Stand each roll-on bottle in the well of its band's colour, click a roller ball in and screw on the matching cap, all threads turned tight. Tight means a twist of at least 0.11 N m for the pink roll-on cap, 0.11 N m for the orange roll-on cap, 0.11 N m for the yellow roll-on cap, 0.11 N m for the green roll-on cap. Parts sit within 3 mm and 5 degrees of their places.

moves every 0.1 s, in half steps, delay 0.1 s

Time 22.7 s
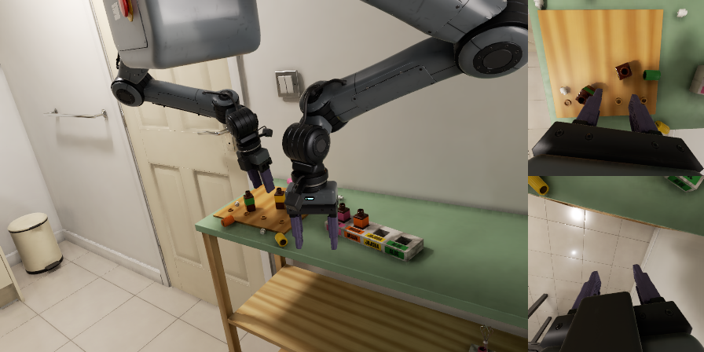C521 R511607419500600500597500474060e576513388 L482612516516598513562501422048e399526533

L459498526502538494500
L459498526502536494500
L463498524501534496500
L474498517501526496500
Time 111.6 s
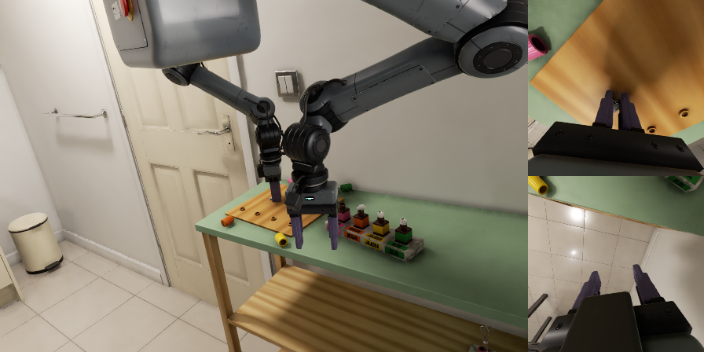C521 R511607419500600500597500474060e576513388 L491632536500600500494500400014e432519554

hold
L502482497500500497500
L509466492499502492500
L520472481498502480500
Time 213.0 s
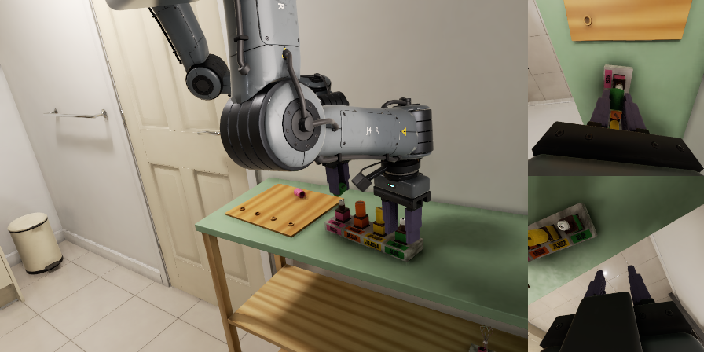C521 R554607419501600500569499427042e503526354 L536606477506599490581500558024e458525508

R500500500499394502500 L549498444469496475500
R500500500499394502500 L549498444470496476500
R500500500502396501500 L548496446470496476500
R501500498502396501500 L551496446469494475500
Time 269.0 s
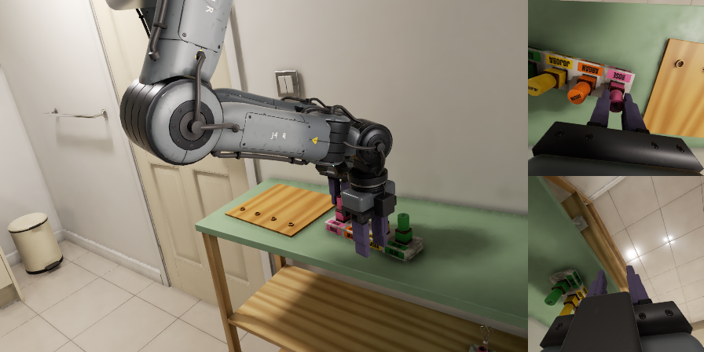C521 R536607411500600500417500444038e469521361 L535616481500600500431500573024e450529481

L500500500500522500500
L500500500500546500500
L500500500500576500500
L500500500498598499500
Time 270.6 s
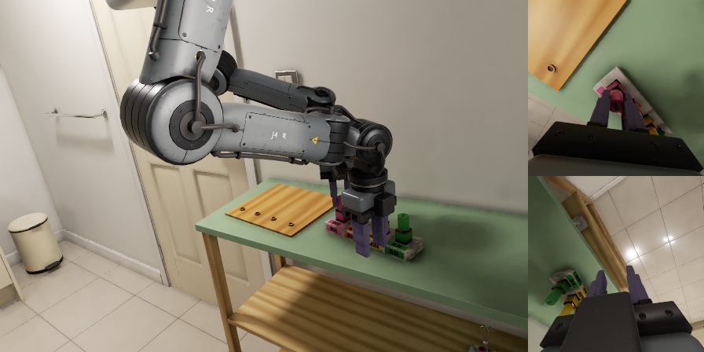C521 R536607411500600500417500444038e469521361 L535616481501600500592499460024e467521513

L500500500499606502500
L498500499500608500500e533476526
L498500499500608500500
L500500500500608500500
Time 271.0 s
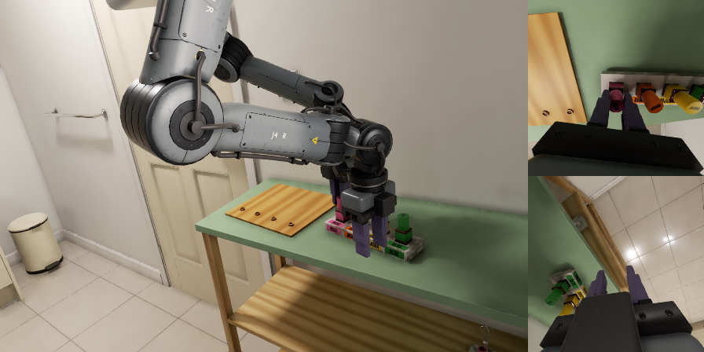C521 R536607411500600500417500444038e469521361 L535616481500600500542500409024e474516517

L500500500500608500500
L499500502500608500500
L499500502500608500500
L499500502500608500500
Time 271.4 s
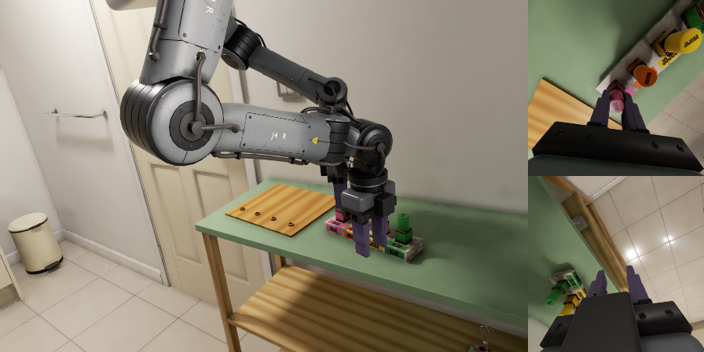C521 R536607411500600500417500444038e469521361 L535616481500600499462500408024e482510522

L500500500503608500500
L500500500503604500500e532474502
L501498498500586500500
L500498500500564500513
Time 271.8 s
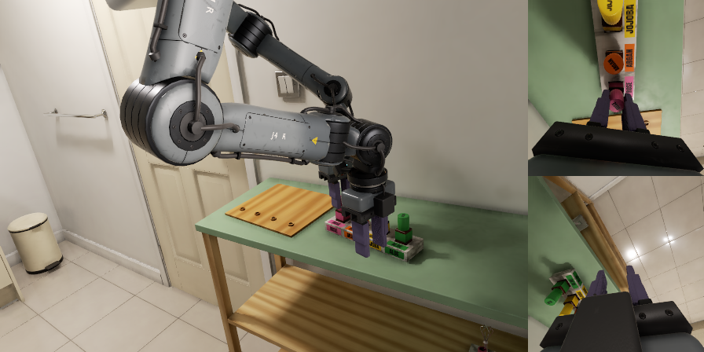C521 R536607411500600500417500444038e469521361 L535616481500600500407500463025e490503523

L500500500500534500500
hold
L500500503500502500500
hold
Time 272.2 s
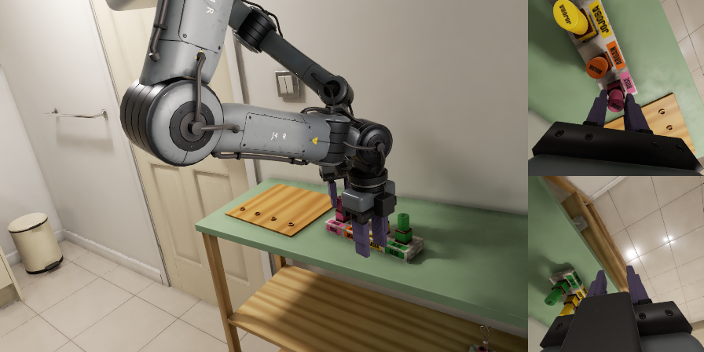C521 R536607411500600500417500444038e469521361 L535616481500600500400500492037e492501523

hold
hold
hold
L500484500
L499468502500500500522
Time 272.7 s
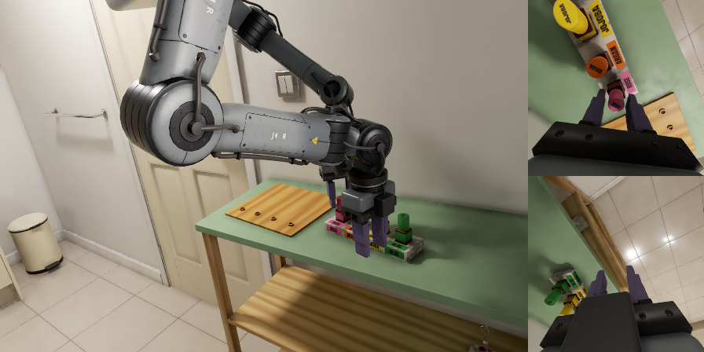C521 R536607411500600500417500444038e469521361 L535616481500600500400500492038e493501523

L492456517
L481452531
L469458552
L463470563
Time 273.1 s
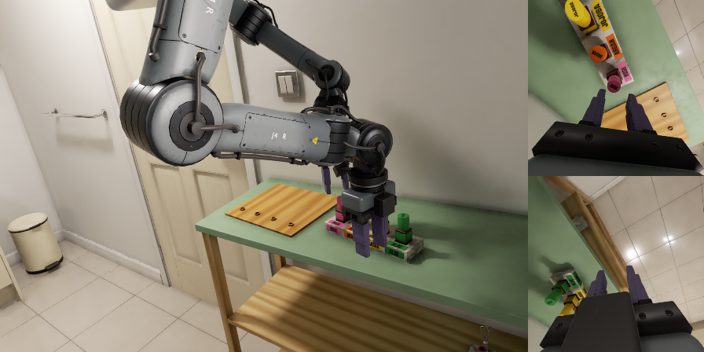C521 R536607411500600500417500444038e469521361 L532606486501600500400501492041e491496531

L469482552
L480488532
L490494515
hold
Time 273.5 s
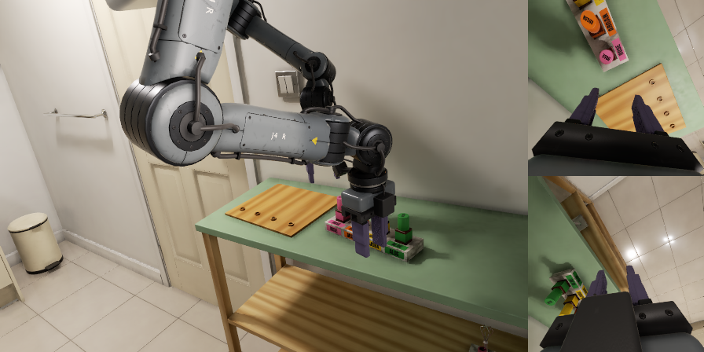C521 R536607411500600500417500444038e469521361 L526602496501600500400500492060e483491542

hold
hold
hold
hold
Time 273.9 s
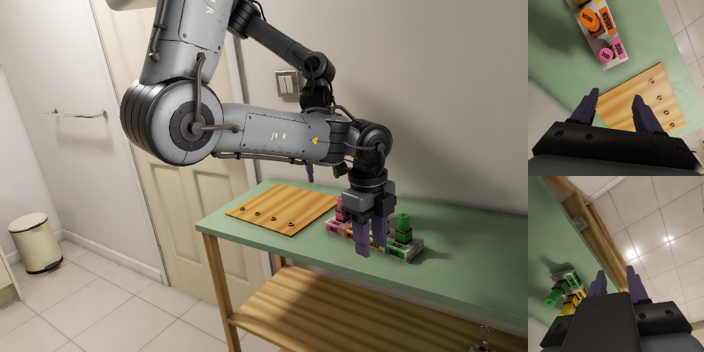C521 R536607411500600500417500444038e469521361 L526602496500600500400500492060e483491542

hold
hold
hold
hold
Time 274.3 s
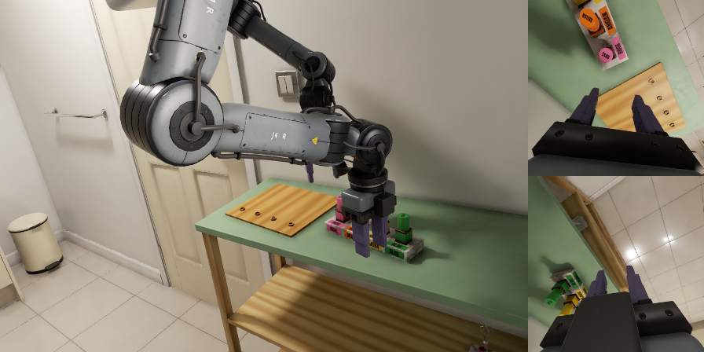C521 R536607411500600500417500444038e469521361 L526602496500600500400500492060e483491542

done
